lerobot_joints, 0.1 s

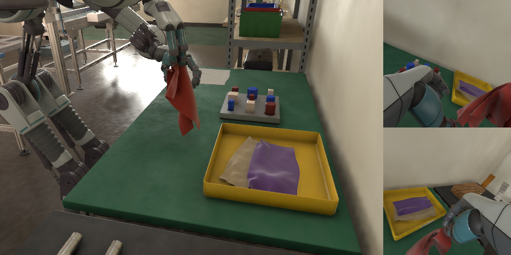R joints 119 49 -94 133 -120 115 -43, 597 -199 1070, 13 0 -99, 53 -85 7, 0, tips 21 67 148, 32 81 154, 6 66 151. L joints 60 38 -66 135 -1 -74 124, 577 -67 954, 33 -73 -60, -91 -41 0, 62, tips 21 -17 153, 30 -99 155, 6 -99 155. Torso joints 470. Base. Camera 840 -1033 1303, -20 86 -47, 97 23 0
{"right_j1.pos": 118.6, "right_j2.pos": 48.7, "right_j3.pos": -94.0, "right_j4.pos": 132.6, "right_j5.pos": -119.9, "right_j6.pos": 115.1, "right_j7.pos": -42.7, "right_grip.pos": 0, "right_thumb_x.pos": 21.4, "right_thumb_y.pos": 66.9, "right_thumb_z.pos": 148.4, "right_index_x.pos": 32.0, "right_index_y.pos": 80.8, "right_index_z.pos": 154.1, "right_middle_x.pos": 6.2, "right_middle_y.pos": 66.5, "right_middle_z.pos": 150.8, "left_j1.pos": 59.5, "left_j2.pos": 37.6, "left_j3.pos": -65.9, "left_j4.pos": 135.3, "left_j5.pos": -1.5, "left_j6.pos": -73.6, "left_j7.pos": 124.2, "left_grip.pos": 52, "left_thumb_x.pos": 20.8, "left_thumb_y.pos": -16.8, "left_thumb_z.pos": 153.3, "left_index_x.pos": 30.3, "left_index_y.pos": -98.9, "left_index_z.pos": 154.7, "left_middle_x.pos": 6.1, "left_middle_y.pos": -99.4, "left_middle_z.pos": 154.8, "t1.pos": 469.9, "forward.pos": 0.0, "left.pos": 0.0, "turn_left.pos": 0.0}

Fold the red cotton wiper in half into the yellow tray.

{"right_j1.pos": 118.4, "right_j2.pos": 48.7, "right_j3.pos": -94.1, "right_j4.pos": 132.5, "right_j5.pos": -120.0, "right_j6.pos": 115.1, "right_j7.pos": -42.7, "right_grip.pos": 0, "right_thumb_x.pos": 25.8, "right_thumb_y.pos": 89.4, "right_thumb_z.pos": 135.5, "right_index_x.pos": 29.7, "right_index_y.pos": 58.6, "right_index_z.pos": 145.7, "right_middle_x.pos": 6.6, "right_middle_y.pos": 64.0, "right_middle_z.pos": 148.8, "left_j1.pos": 58.7, "left_j2.pos": 35.1, "left_j3.pos": -66.8, "left_j4.pos": 132.9, "left_j5.pos": -4.4, "left_j6.pos": -74.1, "left_j7.pos": 125.4, "left_grip.pos": 52, "left_thumb_x.pos": 20.9, "left_thumb_y.pos": -16.5, "left_thumb_z.pos": 153.3, "left_index_x.pos": 30.3, "left_index_y.pos": -99.1, "left_index_z.pos": 154.7, "left_middle_x.pos": 6.2, "left_middle_y.pos": -99.6, "left_middle_z.pos": 154.7, "t1.pos": 470.6, "forward.pos": 0.0, "left.pos": 0.0, "turn_left.pos": 0.0}
